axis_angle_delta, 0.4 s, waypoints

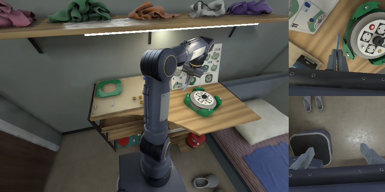R 329 -348 842, 0 0 -100, 0 -100 0, 110. L 357 498 915, 0 0 -100, 61 -79 0, 3. Base. Head 78 47. Camera -13 79 1309, 14 67 -73, 98 -20 0

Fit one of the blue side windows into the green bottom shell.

right position: 0.0 0.0 0.0
left position: 5.5 -0.4 -0.4; rotation: -0.02 -0.03 -1.00 11.0; gripper: 0.0
base: 0.0 0.0 0.0
head: -0.1 0.0
